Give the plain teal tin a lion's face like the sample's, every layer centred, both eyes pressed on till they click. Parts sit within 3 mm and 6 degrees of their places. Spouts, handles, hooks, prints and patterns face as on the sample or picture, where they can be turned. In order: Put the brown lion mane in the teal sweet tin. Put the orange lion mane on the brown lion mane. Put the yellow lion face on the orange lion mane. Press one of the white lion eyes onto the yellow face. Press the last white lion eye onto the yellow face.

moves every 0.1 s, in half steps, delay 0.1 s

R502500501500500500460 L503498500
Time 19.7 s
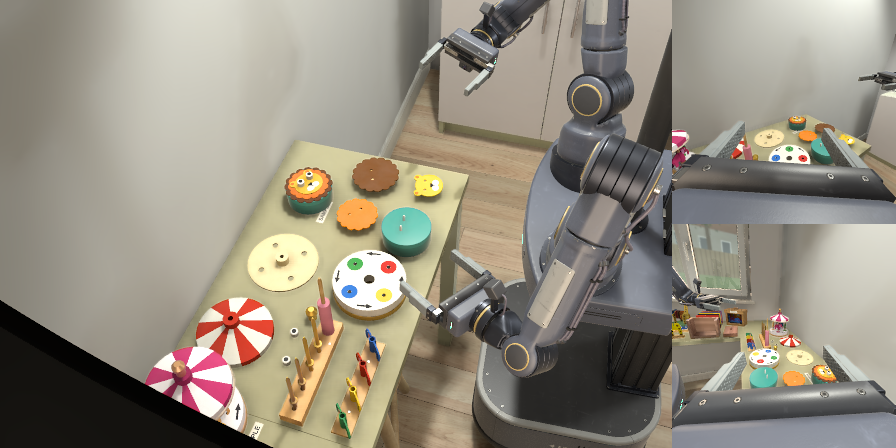C549 R540760578434507425425484564110e623694606 L522762451438507578578512561110e588694439

R497504503498500496460
R489510507493498489460
R480518509488496480460 L500500500
R472524516484494472460
R468530517483494468460
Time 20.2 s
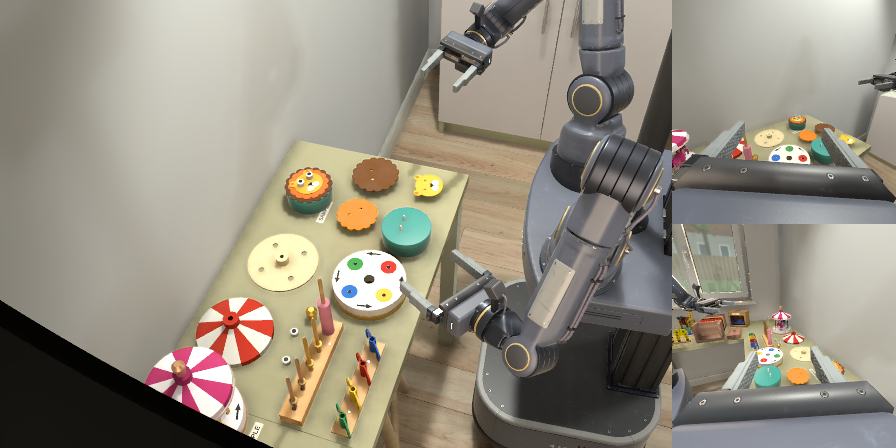C549 R536764580438510422422500562060e617697610 L522762451438507578578512561110e588694439

R465532518484496466460
R464534519485498465472
R465534521485498465500
R466536519486498463500
R468538517489500463500
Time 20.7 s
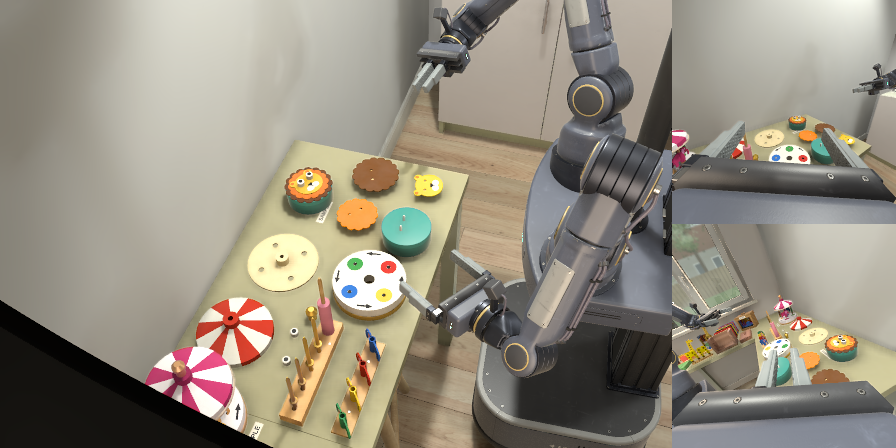C549 R526774585445518418426534557017e605703617 L522762451438507578578512561110e588694439

R469540516492502462500
R472542516492502462500
R472544516492502462500
R473544517492502462500
R475544515493504461500
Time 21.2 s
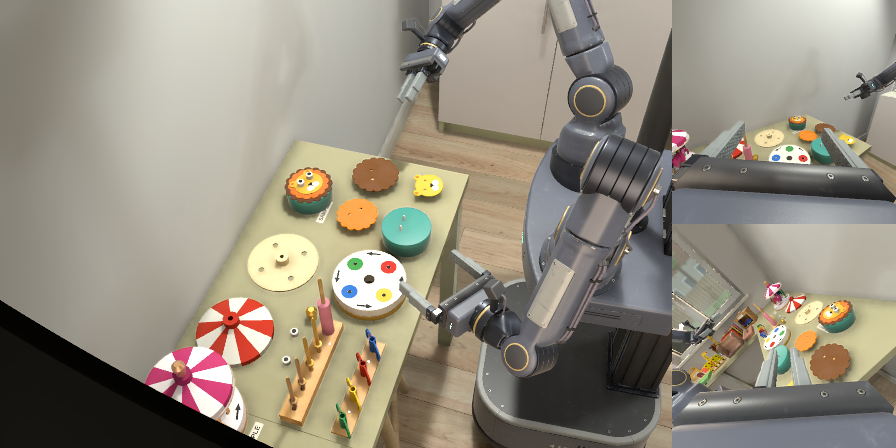C549 R517785589452529417444562554017e594710619 L522762451438507578578512561110e588694439

R479544513495506462500
R480546512496506463500
R480546512498506462500
R483548512498506462500
R484548510499508463500
